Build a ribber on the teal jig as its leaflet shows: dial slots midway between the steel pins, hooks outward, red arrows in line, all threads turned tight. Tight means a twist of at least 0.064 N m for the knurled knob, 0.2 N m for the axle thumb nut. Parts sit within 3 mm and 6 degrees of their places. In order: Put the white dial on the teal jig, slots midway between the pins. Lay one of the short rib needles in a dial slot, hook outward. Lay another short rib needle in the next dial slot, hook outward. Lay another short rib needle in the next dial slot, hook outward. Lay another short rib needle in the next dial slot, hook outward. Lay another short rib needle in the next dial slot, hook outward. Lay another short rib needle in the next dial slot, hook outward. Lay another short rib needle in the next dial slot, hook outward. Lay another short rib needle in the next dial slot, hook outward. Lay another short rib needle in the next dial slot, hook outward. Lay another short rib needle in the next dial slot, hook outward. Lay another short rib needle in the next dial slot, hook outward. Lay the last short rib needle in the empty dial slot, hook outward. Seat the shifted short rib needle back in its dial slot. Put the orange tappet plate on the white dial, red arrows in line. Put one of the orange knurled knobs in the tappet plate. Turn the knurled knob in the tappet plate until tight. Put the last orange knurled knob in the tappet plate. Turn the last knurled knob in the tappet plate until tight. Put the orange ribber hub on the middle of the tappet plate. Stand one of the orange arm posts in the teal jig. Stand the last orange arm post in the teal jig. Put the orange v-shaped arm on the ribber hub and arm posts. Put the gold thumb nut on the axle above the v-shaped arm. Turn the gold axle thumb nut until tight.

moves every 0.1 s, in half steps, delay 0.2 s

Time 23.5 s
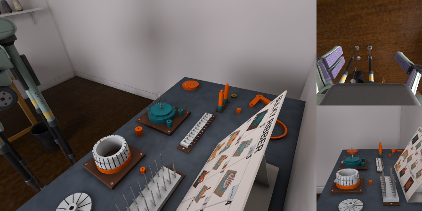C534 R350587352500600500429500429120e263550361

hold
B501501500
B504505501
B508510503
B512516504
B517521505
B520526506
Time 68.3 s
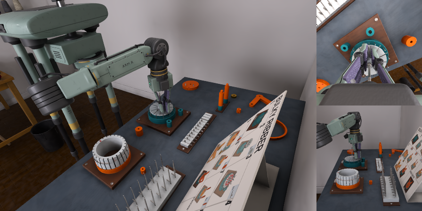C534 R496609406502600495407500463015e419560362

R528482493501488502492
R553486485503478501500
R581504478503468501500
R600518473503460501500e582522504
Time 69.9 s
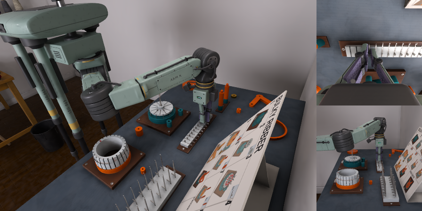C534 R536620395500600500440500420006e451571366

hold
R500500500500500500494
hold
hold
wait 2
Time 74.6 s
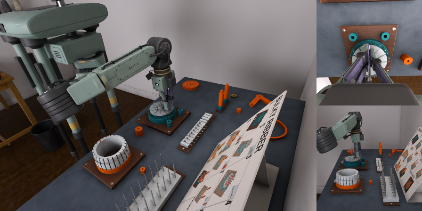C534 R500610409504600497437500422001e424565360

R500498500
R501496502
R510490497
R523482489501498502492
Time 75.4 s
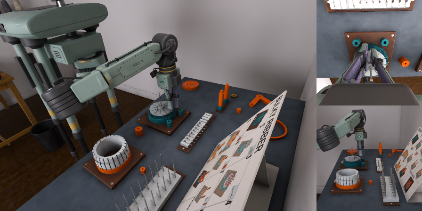C534 R509607404503600498438500422006e430564362

R592524455e563516511
R585528459500498500500e560518513
R568534467500500500500e550520511
R537542480500500500500e527522505
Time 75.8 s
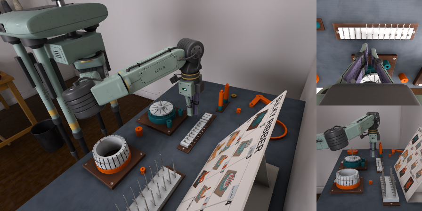C534 R528613395500600500439500420006e444567364

R514536491e506516499
R503522496
R502510499
R500506500
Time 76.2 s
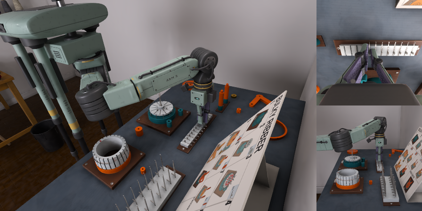C534 R533619392500600500439500420006e448570365

hold
hold
R500500500
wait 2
R500500500500500500494
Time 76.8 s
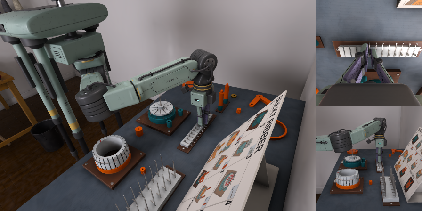C534 R533620392500600500439500420006e448571364

hold
hold
hold
hold
hold
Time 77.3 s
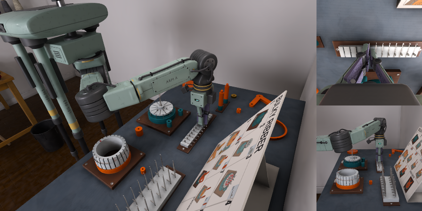C534 R533620392500600500439500420001e448571364

hold
hold
R500498500
R500496500
R500490500
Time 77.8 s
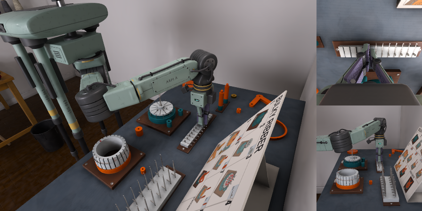C534 R533620392500600500439500421001e448571364

R500486500
R499474503
R494458505500496500500
R477446516500488500500
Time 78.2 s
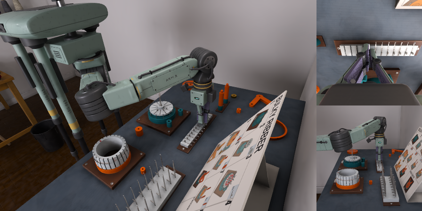C534 R533617392500600500439500420001e448570365

R453446532500478500500e474474497
R439456543500470500500e462474494
R432470549500466500500e454464496
R431484551500466500500e449464496
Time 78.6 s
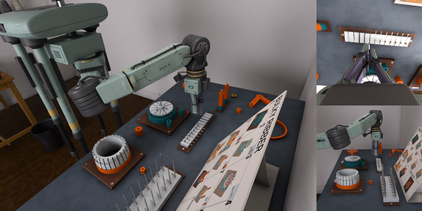C534 R526607397501600500449500414001e445566364

R432496549499470498500e455482495
R434504548501470497500e458502492
R436504547501472497500e463508492
R448510539501476497500
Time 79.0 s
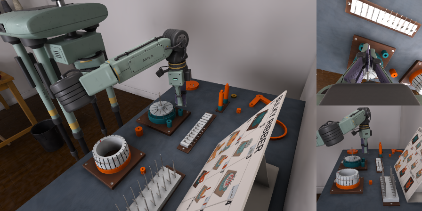C534 R510605408504600499473500404001e432560363

R465520528500484500500
R483524515500492500500
R495516504
R498506501
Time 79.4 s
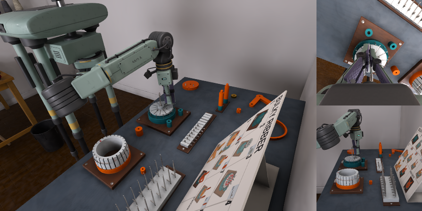C534 R503608414505600499485500401001e428563362

hold
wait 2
R499502494
R499504489
hold
